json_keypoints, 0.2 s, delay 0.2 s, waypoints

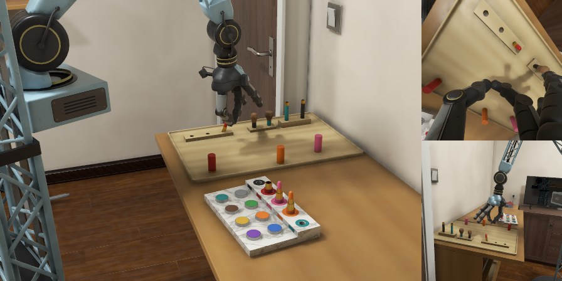R 586 -105 111, 11 3 -99, 96 25 12, 0, tips 0 -13 175, 30 110 168, 0 7 178, -30 114 166. Camera -374 -1220 690, 56 72 -41, 78 -63 -4
{"arm": {"points": [572.8, -108.5, 230.1, 576.6, -107.7, 109.8, 595.9, -102.7, 112.1], "thumb": [0.0, -12.5, 175.5], "index": [30.3, 110.3, 168.1], "middle": [0.0, 7.4, 178.1], "ring": [-30.3, 114.0, 165.7]}}

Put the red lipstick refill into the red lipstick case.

{"arm": {"points": [576.3, -99.0, 232.4, 558.7, -101.9, 109.5, 621.1, -91.7, 116.8], "thumb": [0.0, -35.2, 175.9], "index": [30.3, 124.5, 157.1], "middle": [0.0, 32.6, 178.6], "ring": [-30.3, 124.5, 156.8]}}
